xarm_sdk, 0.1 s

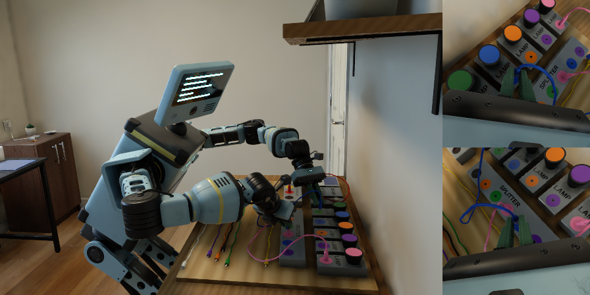R 559 -270 117, 33 58 -75, 87 -49 1, 11. L 666 -97 117, 34 -58 -74, -86 -51 0, 11. Base. Camera 587 -1313 631, -20 95 -25, 98 19 -6
right.set_servo_cartesian([559.1, -270.2, 116.6, 179.6, -41.5, 61.1])
right.set_gripper_position(85)
left.set_servo_cartesian([666.4, -97.0, 117.0, 179.7, -42.4, -58.9])
left.set_gripper_position(85)
base.move(0.0, 0.0, 0.0)

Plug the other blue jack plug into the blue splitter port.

right.set_servo_cartesian([559.1, -270.2, 96.6, 179.6, -41.5, 61.1])
right.set_gripper_position(0)
left.set_servo_cartesian([666.4, -97.0, 98.0, 179.8, -42.4, -58.9])
left.set_gripper_position(0)
base.move(0.0, 0.1, 0.0)
